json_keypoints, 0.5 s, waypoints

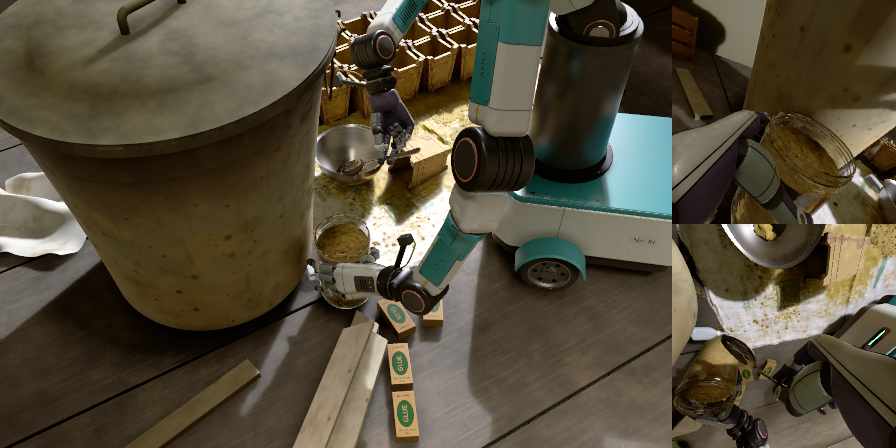R 364 113 246, -10 93 -36, -40 -37 -84, 0, tips 15 41 121, 24 53 121, 5 55 122, -8 29 64, -17 31 56. L 419 291 127, 43 -80 -43, -88 -47 0, 93, tips 11 16 118, 22 -114 112, 4 -102 123, -12 -97 119, -28 -112 91. Camera 182 1193 1204, 18 -67 -72, -98 -22 -4
{"right": {"points": [375.8, 1.4, 289.3, 367.8, 116.4, 254.6, 359.9, 109.1, 237.8], "thumb": [15.5, 41.2, 120.8], "index": [24.1, 53.5, 120.8], "middle": [5.5, 55.1, 122.4], "ring": [-7.9, 29.0, 64.0], "little": [-17.2, 30.9, 56.3]}, "left": {"points": [368.0, 386.3, 177.8, 369.1, 264.0, 126.3, 469.0, 317.1, 126.7], "thumb": [11.1, 16.3, 118.5], "index": [21.6, -114.4, 112.0], "middle": [4.0, -102.2, 122.5], "ring": [-12.1, -97.1, 119.1], "little": [-27.9, -111.6, 90.9]}}

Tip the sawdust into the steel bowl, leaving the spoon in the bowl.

{"right": {"points": [349.9, 80.6, 298.9, 368.6, 198.8, 285.1, 356.4, 197.2, 269.4], "thumb": [16.8, 50.9, 116.8], "index": [22.8, 48.3, 118.8], "middle": [5.7, 51.2, 120.5], "ring": [-8.2, 29.2, 63.1], "little": [-17.0, 31.0, 57.4]}, "left": {"points": [368.1, 386.5, 177.8, 369.2, 264.2, 126.4, 469.0, 317.3, 126.7], "thumb": [10.1, 13.4, 119.1], "index": [21.7, -115.3, 111.8], "middle": [4.0, -100.9, 122.7], "ring": [-12.3, -93.3, 119.7], "little": [-27.9, -111.7, 90.9]}}
